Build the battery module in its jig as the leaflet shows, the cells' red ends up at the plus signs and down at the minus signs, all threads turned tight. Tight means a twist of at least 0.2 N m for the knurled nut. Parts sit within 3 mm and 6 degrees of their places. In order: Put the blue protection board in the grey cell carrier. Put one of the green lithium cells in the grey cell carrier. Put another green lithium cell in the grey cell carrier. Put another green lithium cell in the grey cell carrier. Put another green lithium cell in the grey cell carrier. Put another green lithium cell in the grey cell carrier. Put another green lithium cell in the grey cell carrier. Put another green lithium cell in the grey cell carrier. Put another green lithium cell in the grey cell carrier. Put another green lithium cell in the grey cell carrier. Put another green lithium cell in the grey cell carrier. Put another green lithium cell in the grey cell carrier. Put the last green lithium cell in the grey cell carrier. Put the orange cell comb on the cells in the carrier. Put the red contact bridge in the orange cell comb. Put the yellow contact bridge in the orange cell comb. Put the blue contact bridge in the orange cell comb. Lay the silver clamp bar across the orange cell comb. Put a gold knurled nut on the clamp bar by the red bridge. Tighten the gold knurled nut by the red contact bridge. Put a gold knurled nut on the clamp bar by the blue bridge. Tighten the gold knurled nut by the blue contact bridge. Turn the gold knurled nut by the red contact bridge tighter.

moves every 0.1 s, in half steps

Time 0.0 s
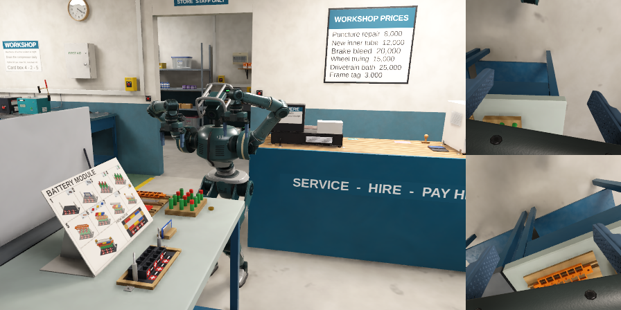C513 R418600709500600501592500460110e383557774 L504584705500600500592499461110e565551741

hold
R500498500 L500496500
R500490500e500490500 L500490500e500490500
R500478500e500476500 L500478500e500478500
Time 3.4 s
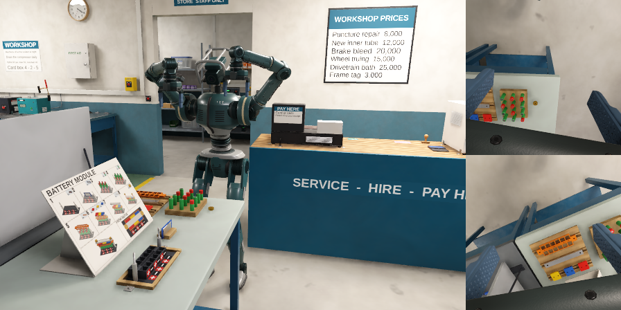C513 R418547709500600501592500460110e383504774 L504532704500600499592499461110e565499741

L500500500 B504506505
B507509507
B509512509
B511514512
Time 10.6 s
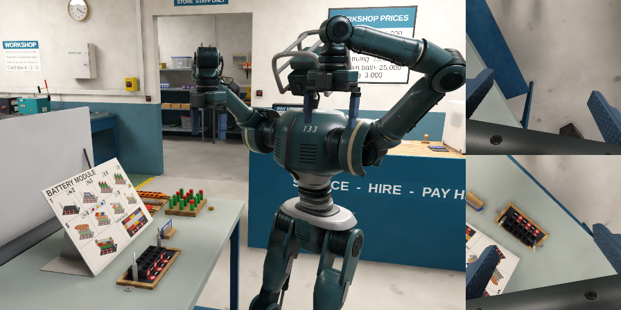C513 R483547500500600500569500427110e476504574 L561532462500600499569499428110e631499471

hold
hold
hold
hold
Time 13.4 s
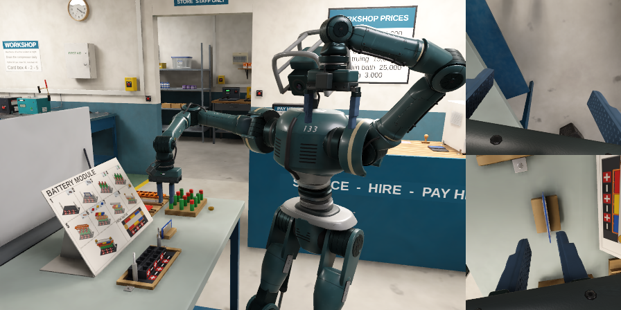C513 R439623555501600501402501519031e455546625 L561532462500600499569499428110e632499471

R489594513500514500500
R496574505500506500500
R499554502e495526492
R500526500e498520499
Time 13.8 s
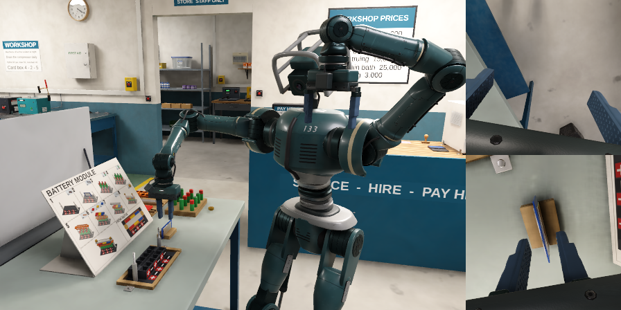C513 R438637557501600501403501523031e454552623 L561532462500600499569499428110e632499471

hold
R498498499
hold
R500502500
R502516501499500502500
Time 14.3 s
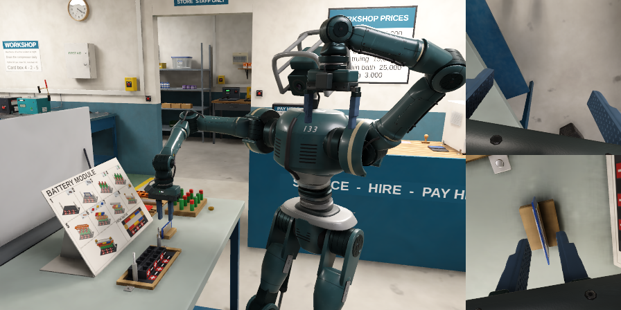C513 R438638557500600501403500523031e454553624 L561532462500600499569499428110e632499472

R504532501
R504534500
R502528501
R500516500
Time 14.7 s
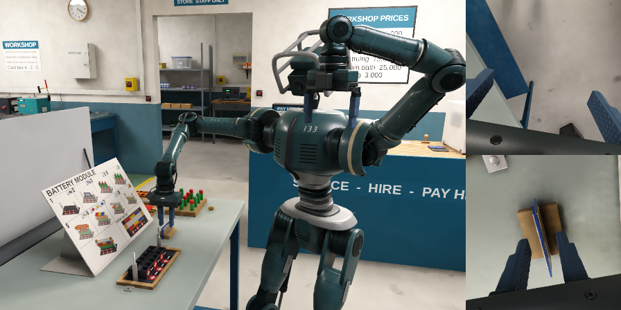C513 R439644557500600501403500523031e453555622 L561532462500600499569499428110e632499472

R500506500
hold
R500500500500500500469
hold
hold
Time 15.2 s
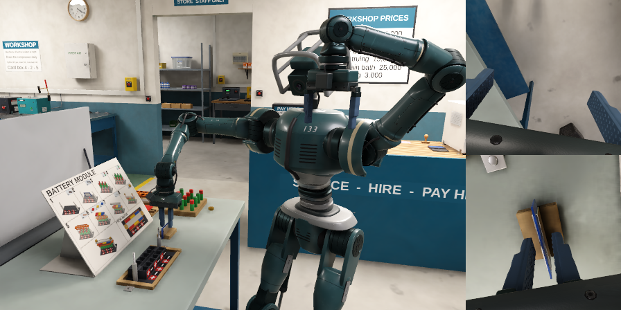C513 R439644557500600501403500523017e453556622 L561532462500600499569499428110e632499472

hold
hold
hold
hold
hold
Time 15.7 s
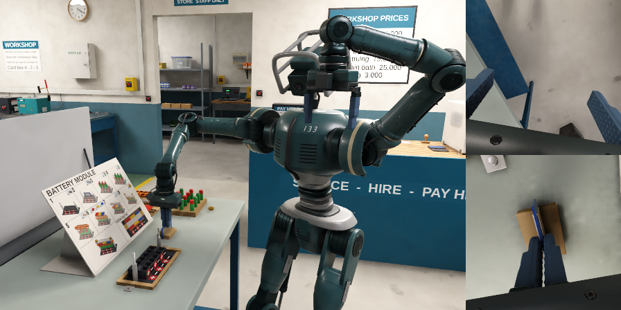C513 R439644557500600501403500523005e453556622 L561532462500600499569499428110e632499472

R500480500
R498460495
R482458474
R464466450
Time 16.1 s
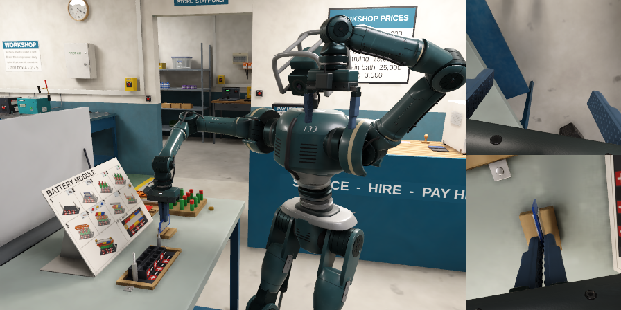C513 R436637553500600500403500523005e453554622 L561532462500600499569499428110e632499472

R449476427
R440484411500498500500e481492398
R450488397
R467488391
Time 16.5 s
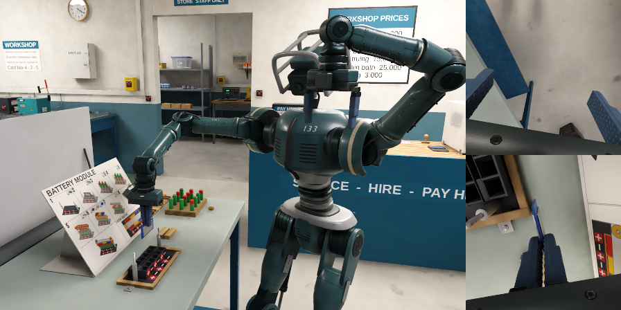C513 R425634533500600501402500522005e450552602 L561532462500600499569499428110e632498472

R495490389
R520490388499498502500
R539494393
R547498405
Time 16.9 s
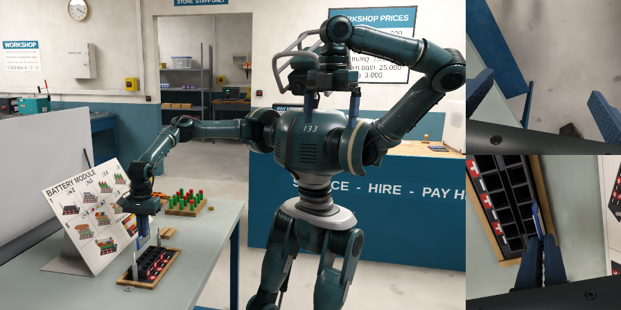C513 R430632510500600501402499521005e452554580 L561532462500600499569499428110e632499471

R541510428500500500500
R524518454
R510514478
hold
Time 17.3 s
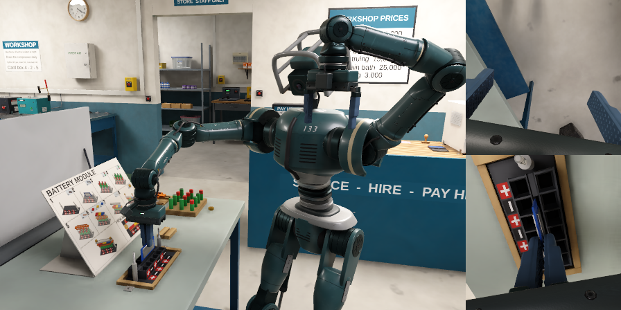C513 R435635501500600501402499521005e455557569 L561532462500600499569499428110e632499471

R500500500
hold
R500500500498500499500
R499502502493500502500
R499504504486498503500
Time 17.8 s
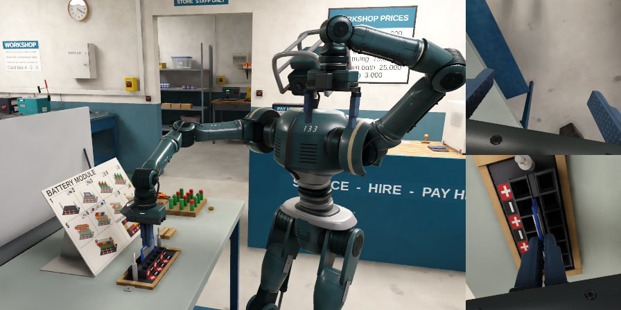C513 R435635501499600499402500521005e455557571 L561532462500600499569499428110e632499471

R499510504488500504500
R499514502
R501512503
R500504504
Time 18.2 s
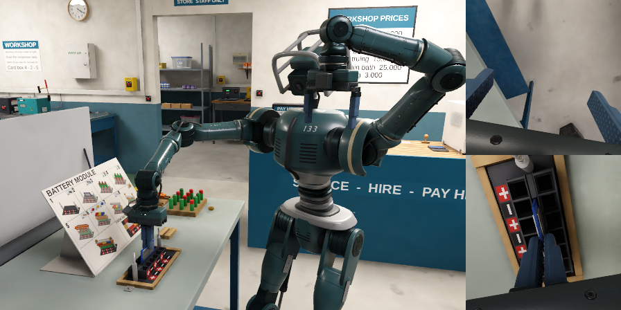C513 R435638502498600493402499521005e453558574 L561532462500600499569499428110e632499471

R500504504505500498500
R500506500510500497500
R500508496511498498500
R500506496509500499500
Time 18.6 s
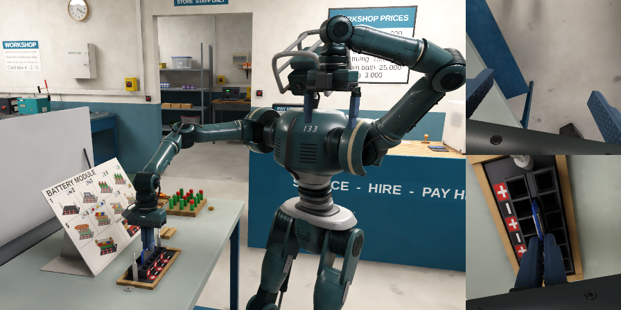C513 R434639502499600499402499521005e455559571 L561532462500600499569499428110e632499471

hold
hold
R500498500
hold
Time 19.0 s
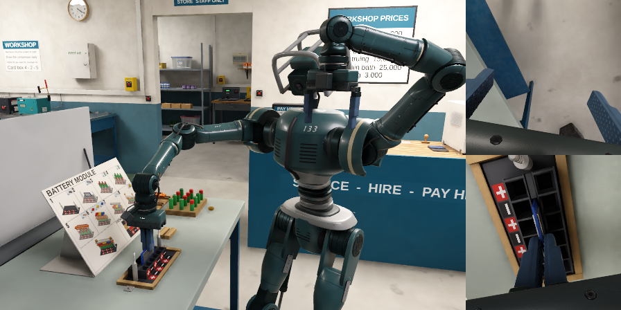C513 R434639501499600500402499521005e455559569 L561532462500600499569499428110e632499471

R501512498
R501528498
R500530500
R498522499
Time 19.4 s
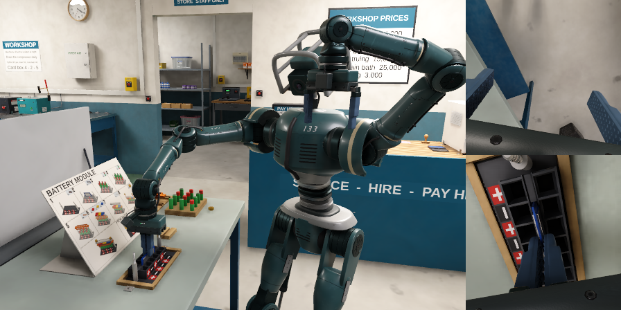C513 R435644501499600500402499521005e456561568 L561532462500600499569499428110e632499471

R500512500
hold
hold
hold
R500502500500500500511
